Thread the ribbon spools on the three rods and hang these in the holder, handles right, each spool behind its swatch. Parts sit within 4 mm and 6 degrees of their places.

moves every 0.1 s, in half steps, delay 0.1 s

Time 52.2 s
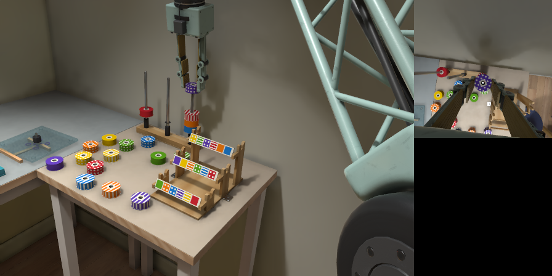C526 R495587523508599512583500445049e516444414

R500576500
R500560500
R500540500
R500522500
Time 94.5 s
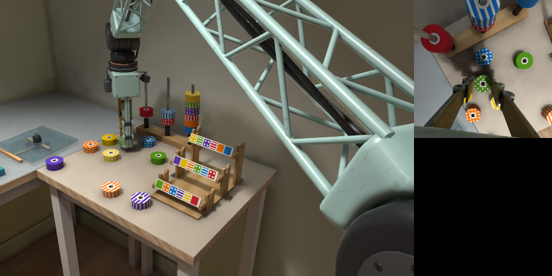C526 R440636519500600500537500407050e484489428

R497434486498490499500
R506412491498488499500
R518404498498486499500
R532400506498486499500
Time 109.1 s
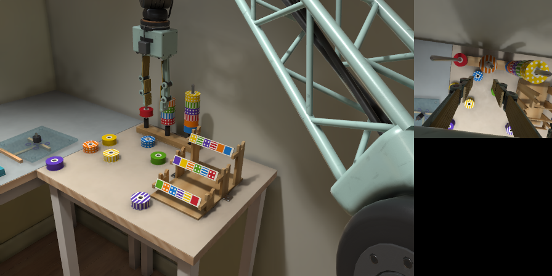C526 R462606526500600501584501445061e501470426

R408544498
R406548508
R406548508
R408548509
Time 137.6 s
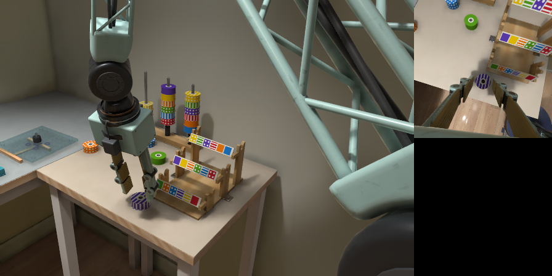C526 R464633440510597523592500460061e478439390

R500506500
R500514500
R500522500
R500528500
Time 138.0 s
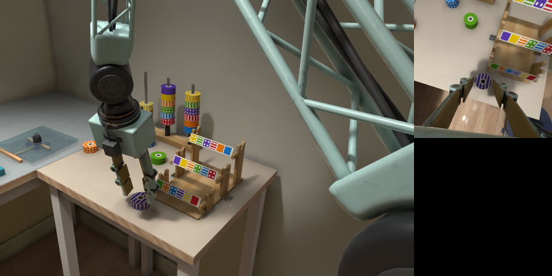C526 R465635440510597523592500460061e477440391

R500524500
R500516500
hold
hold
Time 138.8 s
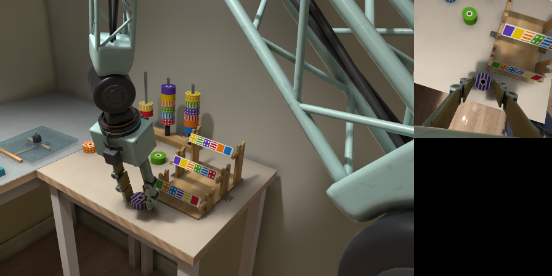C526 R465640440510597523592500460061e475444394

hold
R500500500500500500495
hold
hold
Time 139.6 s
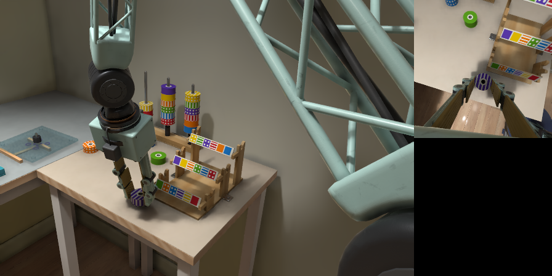C526 R465635440510597524592500460050e476442392

R494428541
R489440566500498500500
R486450585
R486448595
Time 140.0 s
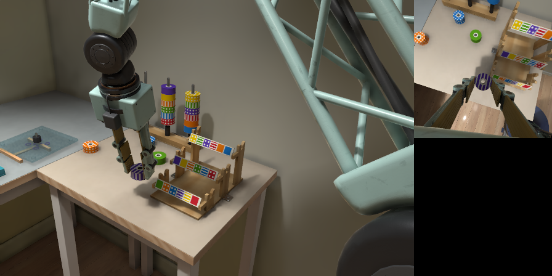C526 R463621450510597523592500461050e483433388

R484448599
R484450599503498499500
R484450599
R484450599
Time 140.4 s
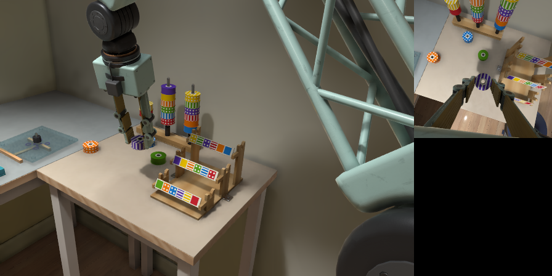C526 R459609472510597522592499461050e488433391

R486450600
R486450600
R484450599
R484450599506498500500
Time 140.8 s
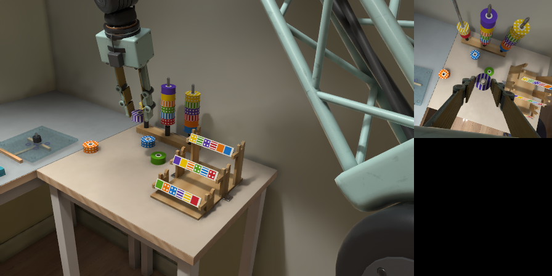C526 R456598493510597522592499461050e491437397

R486450600
R484452599
R484452599504498501500
R486452600
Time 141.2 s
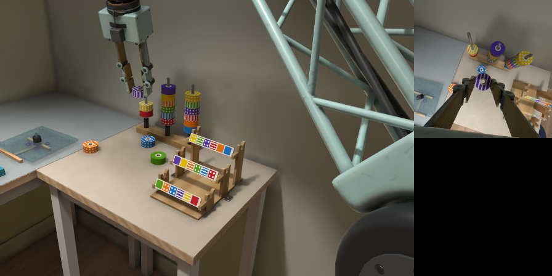C526 R452587514510597522593499462050e491444404

R487456603
R489464603
R498476603
R505488597506498500500
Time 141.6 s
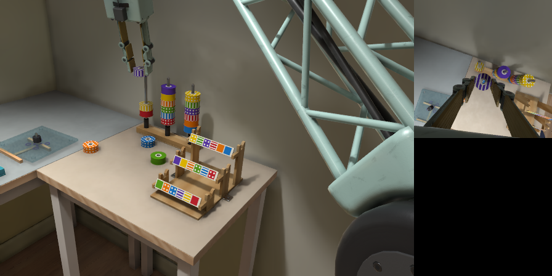C526 R450577536510597521593499463050e491458415

R506500576
R507502548
R504504523
R501502509
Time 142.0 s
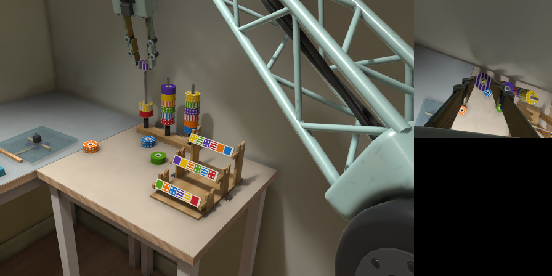C526 R451576550509597523593500463050e491474424

hold
hold
R502506501
R502516501
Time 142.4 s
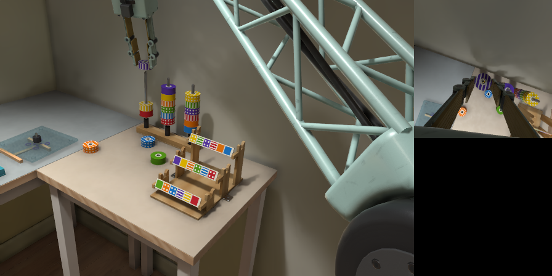C526 R451577550509597524593500464050e491473424

R500524500
R500524500
R501528498
R501534498
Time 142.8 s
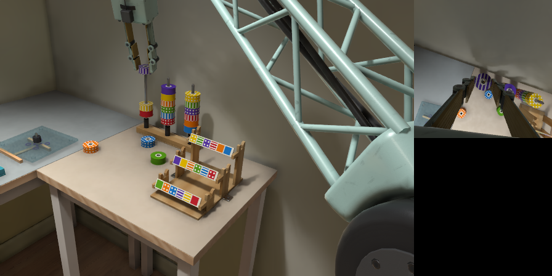C526 R451581550509597524593500463050e491475425

R500552500
R500566500
R499580502
R500580500
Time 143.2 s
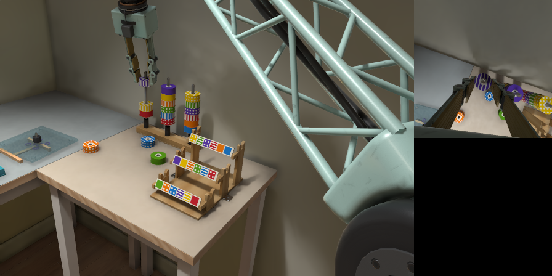C526 R451594550510597524593500463050e490478426

R500570500
R500554500
R500534500
R500522500
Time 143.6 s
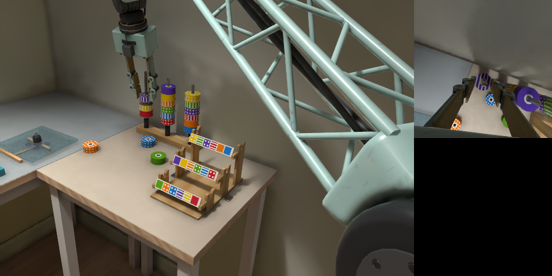C526 R451608550509597524593500463050e489485429

R500508500
hold
hold
hold
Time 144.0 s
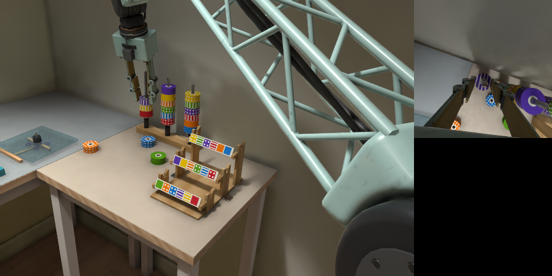C526 R451610550509597524593500463050e489486429

R500500500500500500514
hold
hold
hold
hold
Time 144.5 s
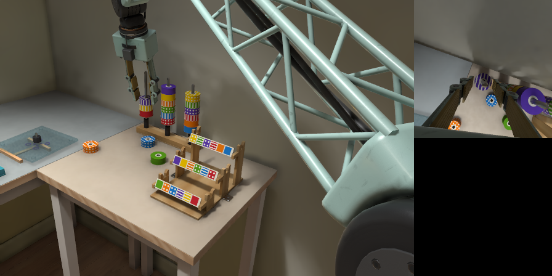C526 R451610550509597524593500463064e489486429

hold
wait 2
R496500488
R491500475
R482498452
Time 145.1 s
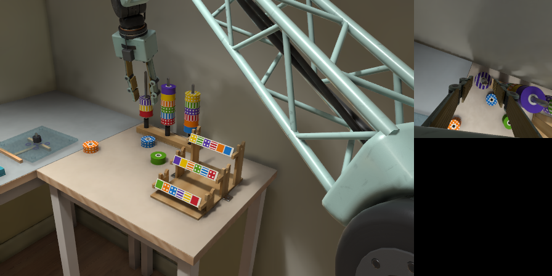C526 R451610549509597524593500463065e489485429

R477504435500500500496
R486514428500502500500
R503528434
R528550446496502499500
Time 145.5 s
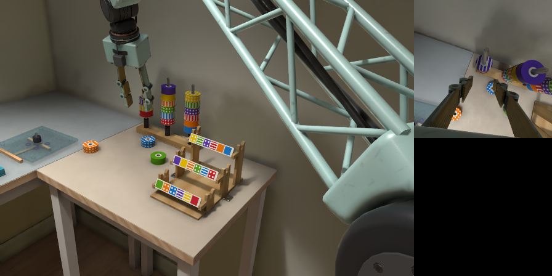C526 R448612535509596526593501463061e486474422

R543566457496504499500
R542578471
R527574481497502501500
R514556491497502501500
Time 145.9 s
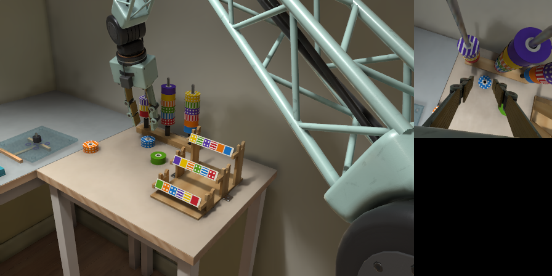C526 R455627527510596525592500461060e487472422

R506534496498502499500
R500514500
hold
hold
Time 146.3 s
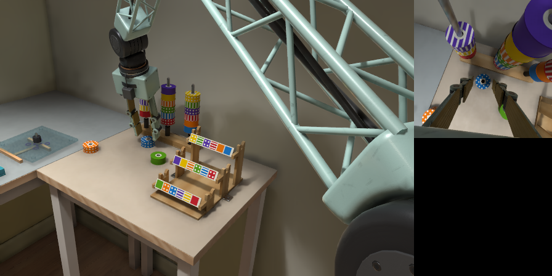C526 R456633526510597524592500460060e487476424

R500500500
hold
R500506500
R500514500
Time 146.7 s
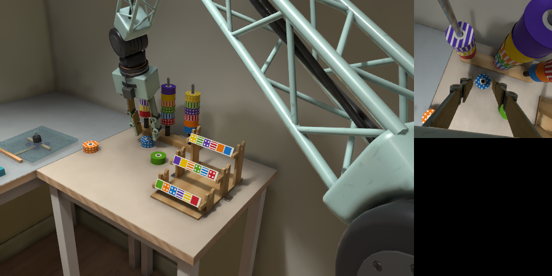C526 R456633526510597524592500460060e487476424

R500524500
R500526500
R500524500
R501518498
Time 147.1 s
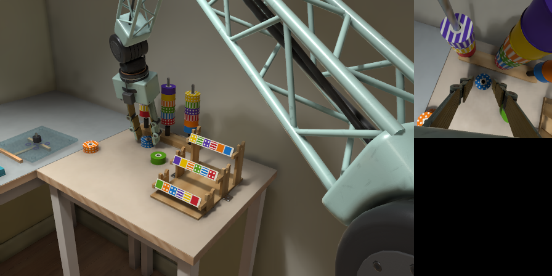C526 R456638526510597524592500460060e486479425

R501510498
R500502500
hold
R500500500500500500487
hold
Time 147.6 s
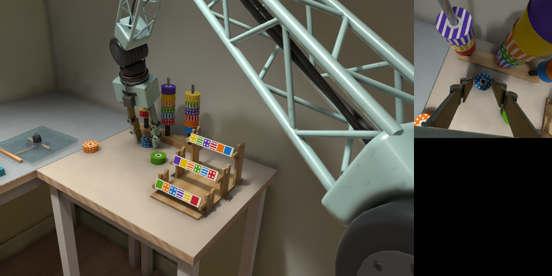C526 R456640526510597524592500460060e486481426

hold
hold
hold
hold
R500500500500500500495
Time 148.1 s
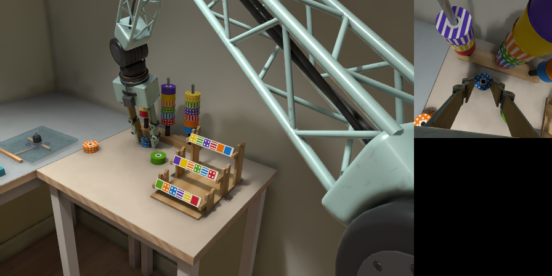C526 R456640526510597524592500460051e486481426

hold
hold
R500486500
R500468500
R499438502
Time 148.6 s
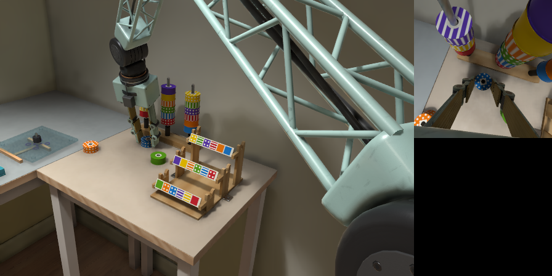C526 R456639526510596524592500460050e486480425

R499418504
R494398510498500499500
R489394517498498499500
R487394521
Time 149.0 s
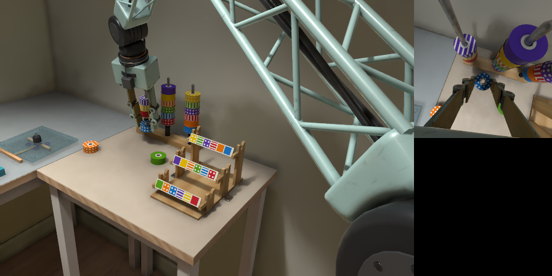C526 R456622527510596525592501460050e488470421

R487392523
R485392522500498500500
R483394526
R487396532500498500500
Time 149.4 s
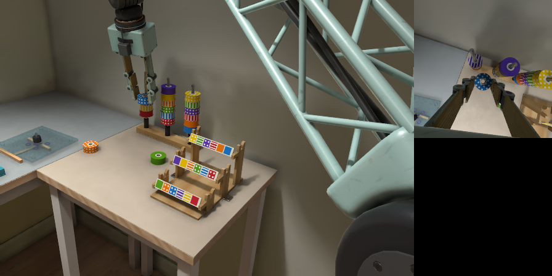C526 R453598532510597524592500462050e490462417

R490408541
R495436561
R499462573500498500500
R503490564
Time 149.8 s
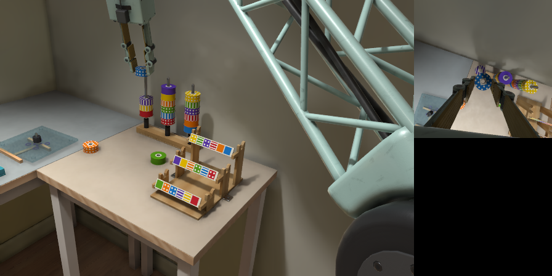C526 R451578540510597523593500462050e491464418

R505500543
R503504520
hold
R500502500503500499500
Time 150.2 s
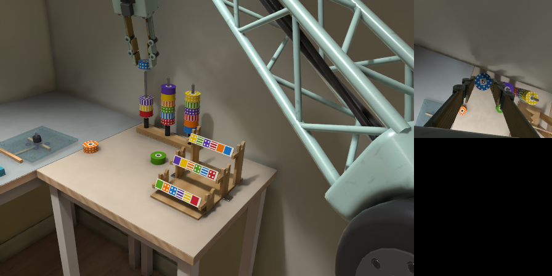C526 R451576550509597523593500463050e491474425

hold
R500502500
R500510500
R499518502
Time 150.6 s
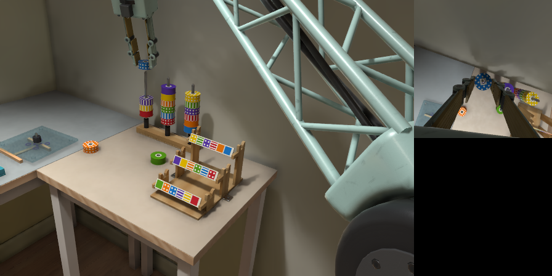C526 R451577550510597524593500463050e491473424

R501522503
R502526501
R501532498
R500542500
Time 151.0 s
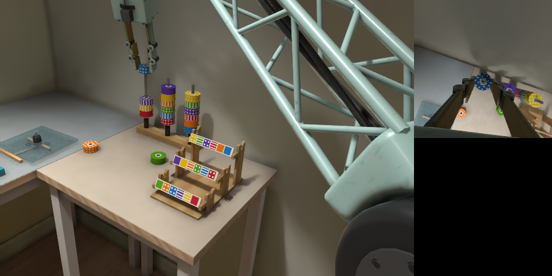C526 R451581550510597524593500463050e491475425

R500560500
R500576500
R500576500
R500562500
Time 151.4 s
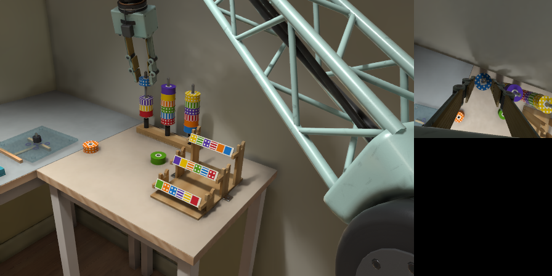C526 R451594550510597524593499463050e490480427

R498538499
R500522500
R500510500
hold
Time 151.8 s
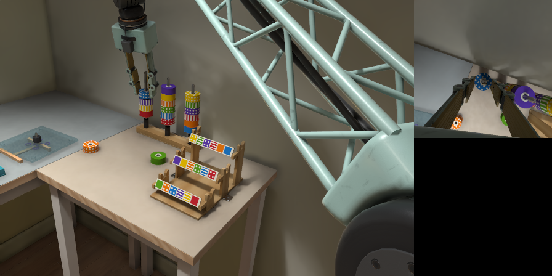C526 R451604550510597524593500463050e489483428

hold
R500500500500500500514
hold
hold
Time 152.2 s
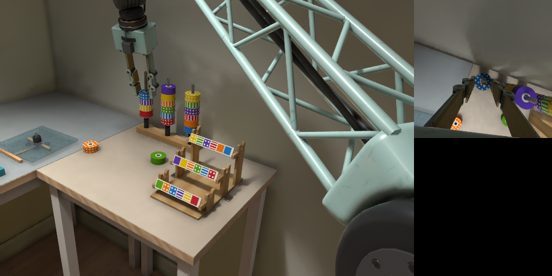C526 R451604550510597524593500463050e489484428

hold
hold
hold
R496500488
R491500473
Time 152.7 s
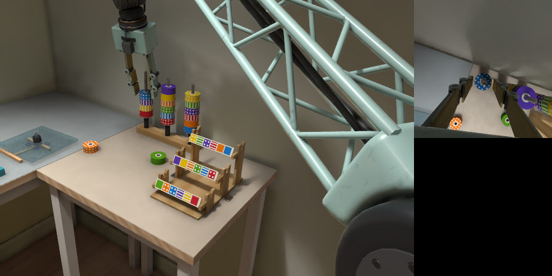C526 R451604550510597524593500463065e489484428

R481498451
R468500434500500500496
R454510421
R440520422498502499500
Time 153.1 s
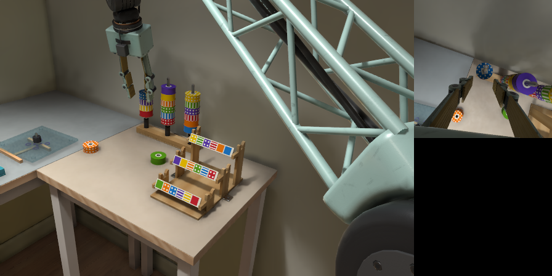C526 R447605541509596525593500463065e487475423

R430534433
R424542442498502499500
R422548447
R422546447498502499500
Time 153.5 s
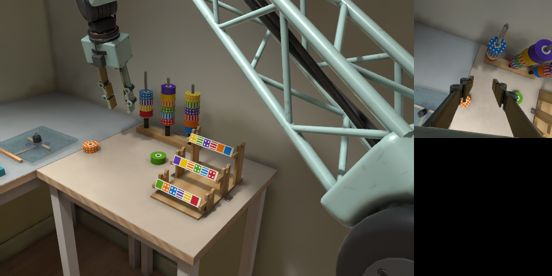C526 R433611525510596525593500462061e477472416

R424546448
R426550449499502502500
R441558459
R461560474
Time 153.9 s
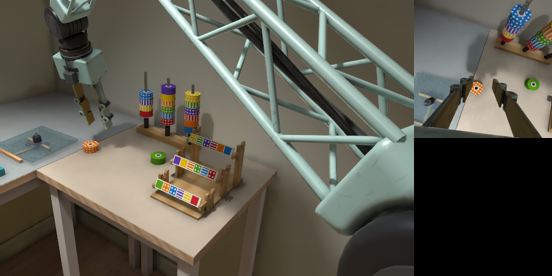C526 R416622514511596524592500461061e465478412

R479552487499500502500
R493536495
R501516498
hold
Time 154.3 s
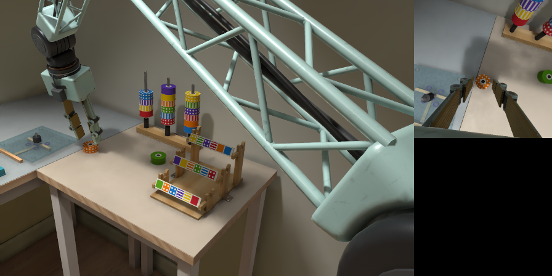C526 R410632510511596524592499460061e460485412

hold
hold
R500506500
R500514500
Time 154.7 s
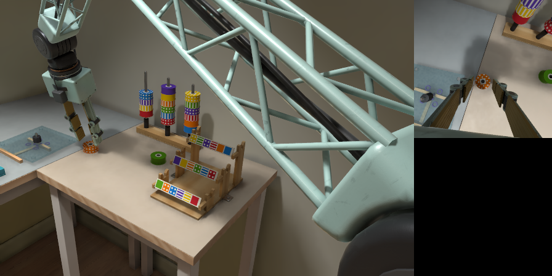C526 R410633510510596524592500460061e460485412

R499522502
R499526502
R500524500
R501518498
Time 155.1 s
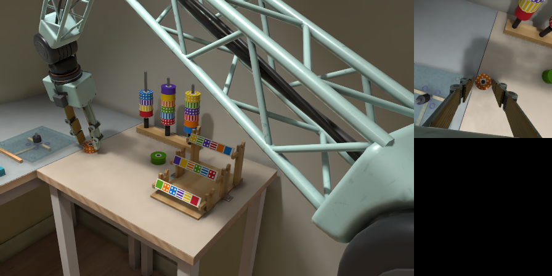C526 R410637511510597524592500460061e459488413

hold
R500502500
hold
R500500500500500500487
